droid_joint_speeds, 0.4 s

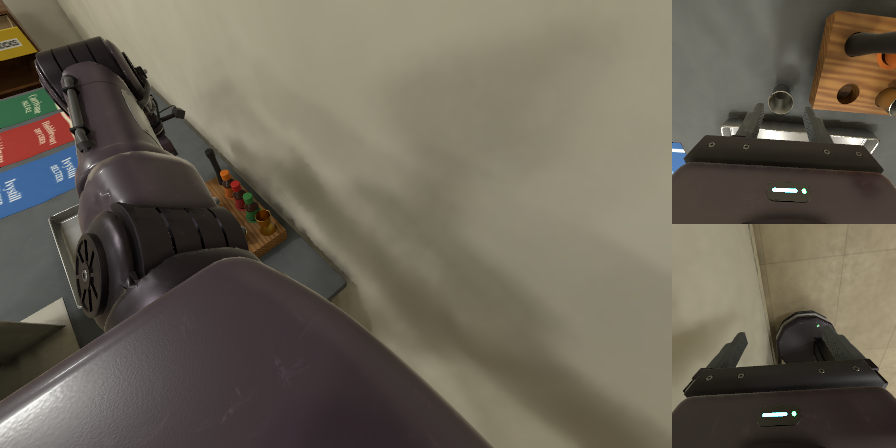R joints 41 131 -85 134 -44 -1 5, 155 -465 102, 0 0 -100, -100 0 0, 110. L joints -41 101 -45 40 -6 58 93, 155 836 94, 0 0 -100, 1 -100 0, 57. Torso joints 751. Base. Head 48 54. Camera 101 56 653, 40 43 -81, 74 -67 0

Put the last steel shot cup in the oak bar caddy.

[0.00, 0.00, 0.00, 0.00, 0.00, 0.00, 0.00, 0.00, -0.31, -0.05, 0.27, -0.14, 0.05, 0.07, 0.03, 0.48, 0.000, 0.000, 0.000, 0.000, 0.00, 0.00]
